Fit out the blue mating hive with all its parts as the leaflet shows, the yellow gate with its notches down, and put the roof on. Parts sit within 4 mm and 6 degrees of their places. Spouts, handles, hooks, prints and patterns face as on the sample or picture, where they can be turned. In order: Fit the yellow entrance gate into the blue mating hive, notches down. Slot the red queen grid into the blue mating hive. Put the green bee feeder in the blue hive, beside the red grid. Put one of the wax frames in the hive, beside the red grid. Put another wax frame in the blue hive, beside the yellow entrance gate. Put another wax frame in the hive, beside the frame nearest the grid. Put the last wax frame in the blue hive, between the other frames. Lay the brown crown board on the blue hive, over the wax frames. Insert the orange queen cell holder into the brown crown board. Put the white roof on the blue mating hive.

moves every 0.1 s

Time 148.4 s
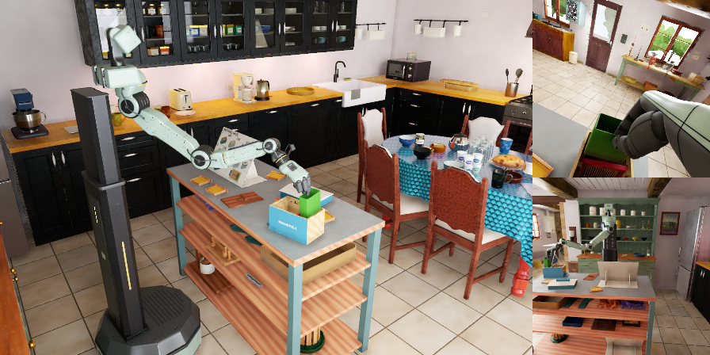C522 R541693673530595508557489418000t520548648i523564650m508554576r486552567e422663709

hold
hold
hold
hold
R501505500500498502500
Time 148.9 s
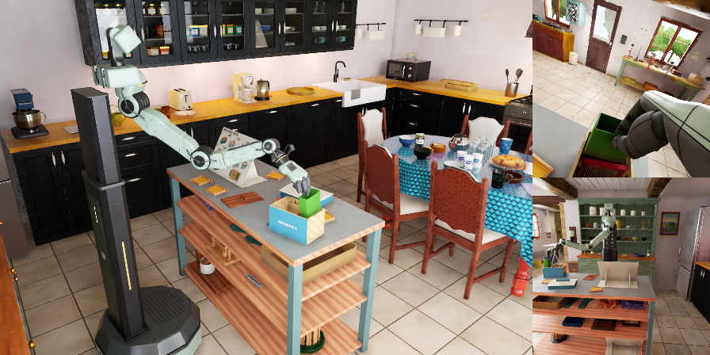C522 R541693673530595508557489418000t520548648i523564650m508554576r486552567e422664709

R501510500499496503500
R502512500499495504500t504512496
R502517502499496504500
R503524504500497503500
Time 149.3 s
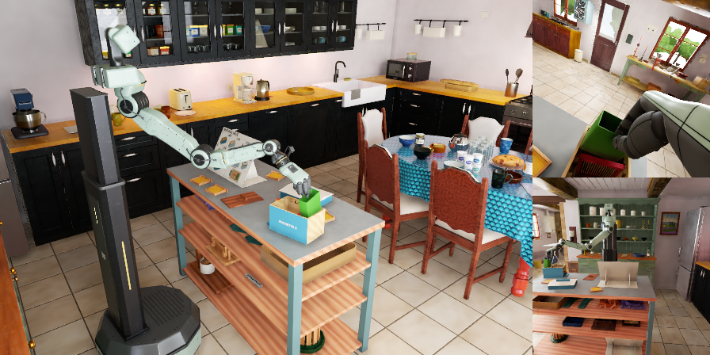C522 R541696672525596508562490422000t520548648i523564650m508554576r486552567e423662708

R504530505
R503531503
R501533504
R501530505
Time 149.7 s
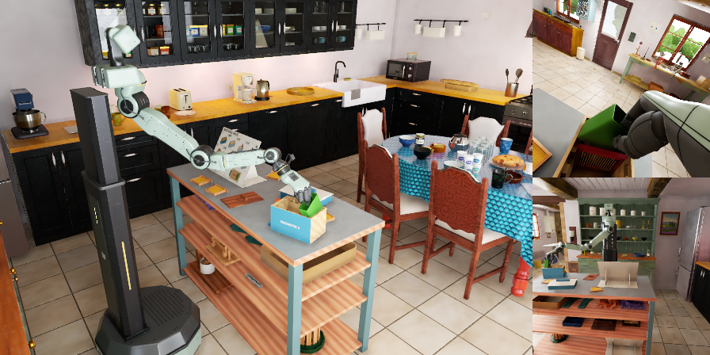C522 R542706672525596509563491423000t520549648i523564650m508554576r486552567e422662708

R501528504
R500524503
R499523502t501513496
R499524501
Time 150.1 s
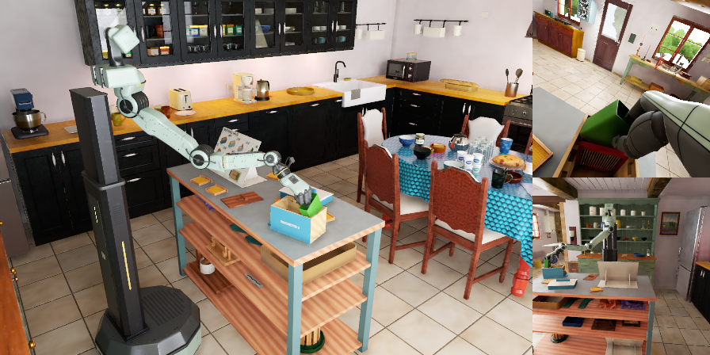C522 R542708672526596509563490423000t521548648i523564650m508555575r486552567e422662708

hold
R499523502
hold
R503503499500500500500
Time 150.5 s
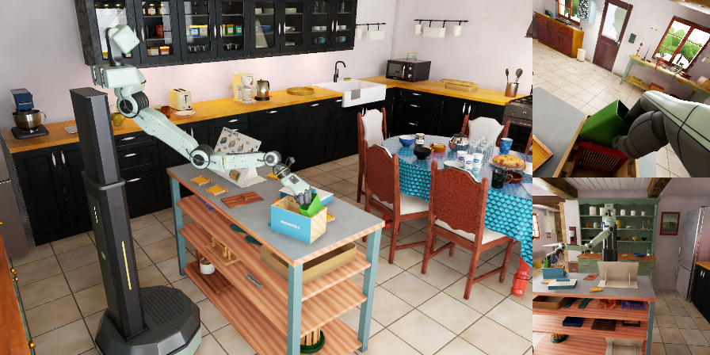C522 R542709672526596509563490423000t520548648i523563650m508555574r486552567e422662708

hold
hold
hold
hold
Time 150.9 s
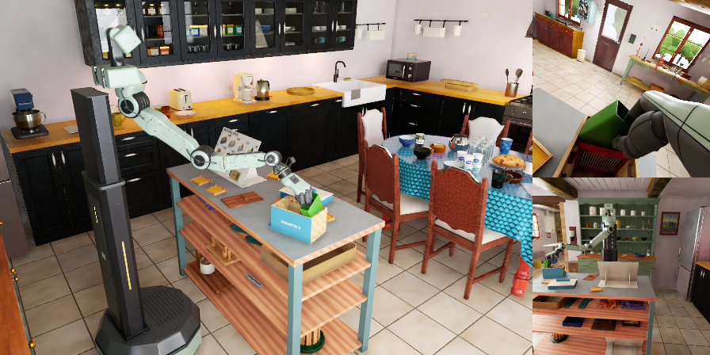C522 R543708672526596509563490423000t520547649i523563650m508554575r486552567e422663708

R500500500
hold
hold
R500500500
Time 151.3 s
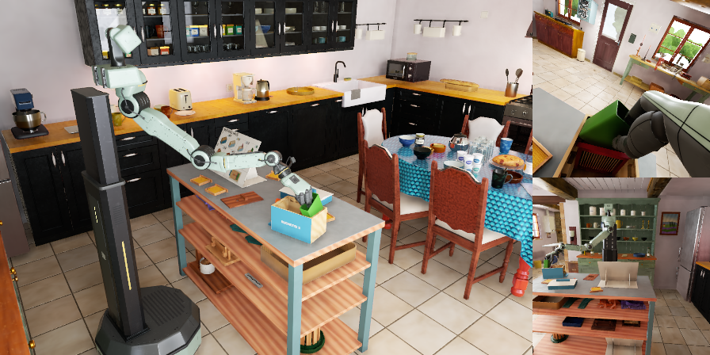C522 R543708672526596509563490423000t520547649i523563650m508554576r486552567e422663708

hold
R500500500
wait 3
Rt501509497i501491497
Rt500502499i500498499
Rt500499500i500501500
hold
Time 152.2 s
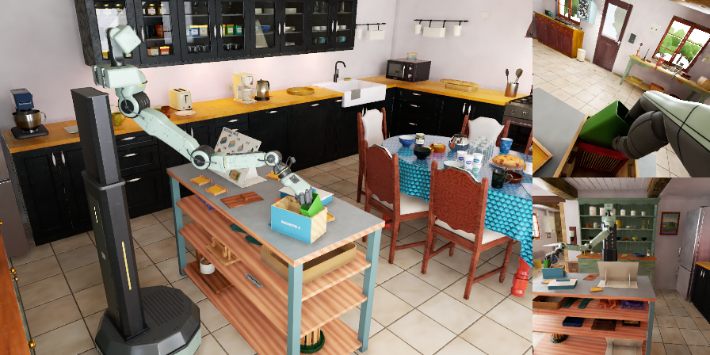C522 R543708672526596509563490423000t519546649i523565650m508554576r486552567e422663708

Rt500499500
Ri500501500
Rt501496500i500503500
Rt501493500i499508500m500498504r500498504
Rt500495500i498506500m500499505r500499506
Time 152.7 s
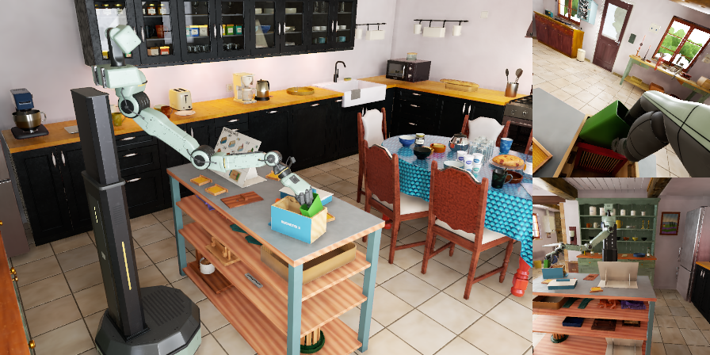C522 R543708672526596509563490423000t520542649i523568650m508554576r486551568e422663708

Rt499498500m500499511r500499507
R499502501500500501500r500499507
R498508502501500502500m500498511r500499506
R497511504501500502500m500500511r500499504
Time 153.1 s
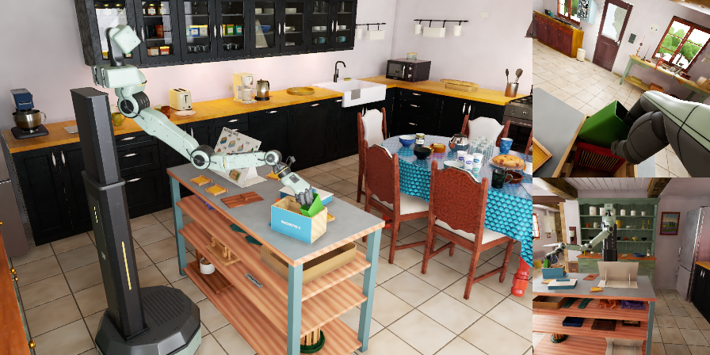C522 R542707672525596509563490423003t519540649i521572650m508552585r486549578e422662708

R498507504m499502510
R500504503m499503509
R501504502
hold
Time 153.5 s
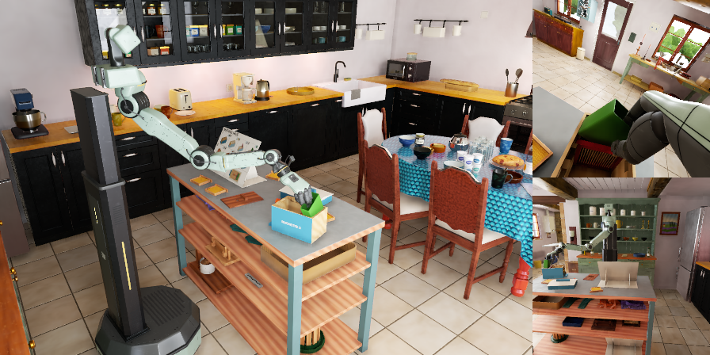C522 R541707673525597508563491423004t519540649i521574651m508552592r486549579e422663708

Rm500502505
hold
Ri500497499m500501503
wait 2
Rm500501502
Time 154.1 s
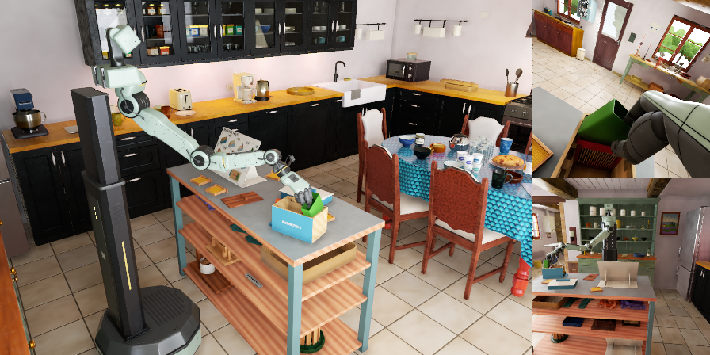C522 R542707673525597509563491423004t519540649i521574651m508553593r486549579e422663708

Ri500496499m500500501
hold
R500503500t500499500i500497499m500500499
R499497498
R498491496501500499500m500500499
R498487493503500497500i500499499m500500498
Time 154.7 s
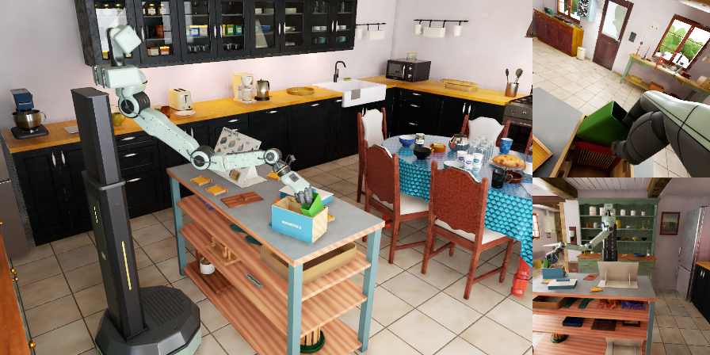C522 R542705672525596509563491423004t519539649i521571650m508553592r486549579e422663708

R498487491507499496500i500501500m500500498
R498489490512498494500i500502501m500500498
R498493492515498492500
R498498494516498492500i500501500
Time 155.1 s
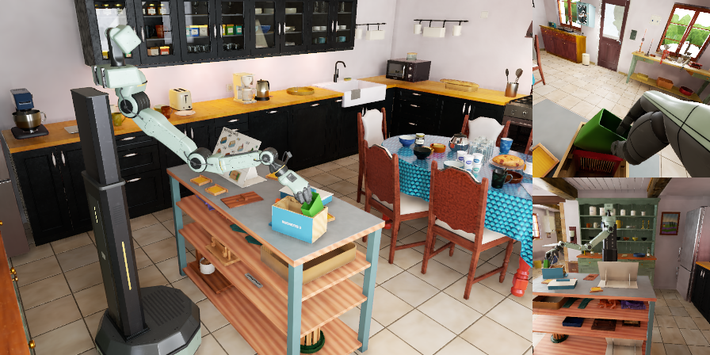C522 R541701669533591525564498423005t519539649i521573650m508553590r486549579e419664702

R499500496517498491500
R498502498517498491500
R498502498516498492500
R499502497515499493500
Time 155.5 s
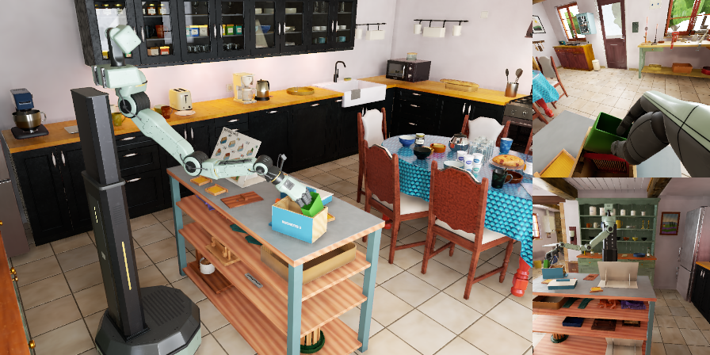C522 R541701669542577548567509426005t519539649i521573650m508553590r486549579e415666695

R499502498512499493500
R499501499509499495500
R499501499505499497500
hold
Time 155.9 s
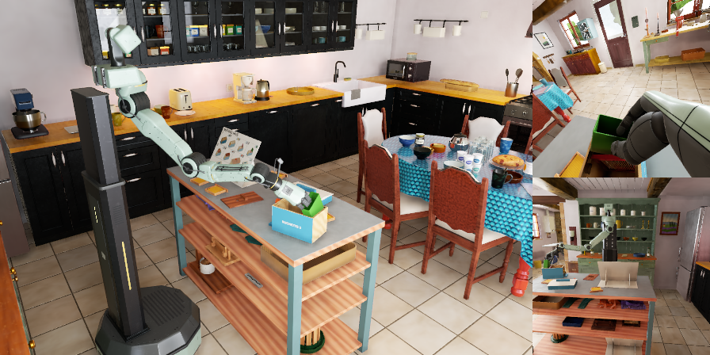C522 R541701668547566559569514429005t519539649i521573650m508553590r486549579e413666692

hold
hold
R501501500t501503500i500499500
R502501500t500506500i500497501
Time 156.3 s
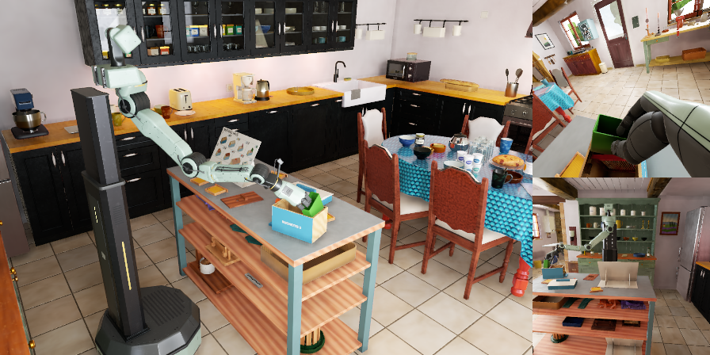C522 R541701668547566559569514429003t519540649i521572650m508553590r486549579e413666692

hold
Rt500505500i500495500
Ri501493500
Rt500499500i501493500
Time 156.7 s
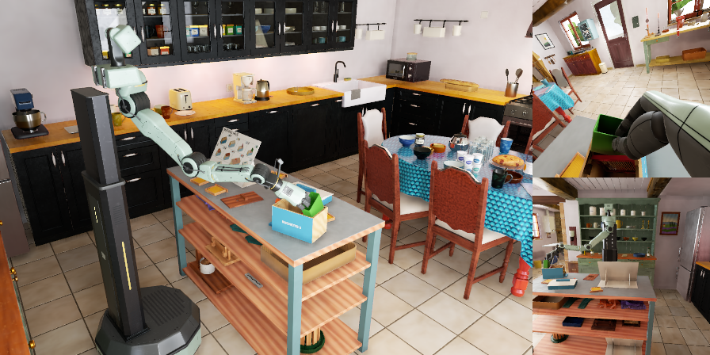C522 R541701668547566559569514429000t519545649i522566651m508553590r486549579e414666692

Rt500502499i500497499
Rt501507498i501495497m500500498r500500499
Rt502513496i502491496m500499496r500500496
Rt501514495i502488495
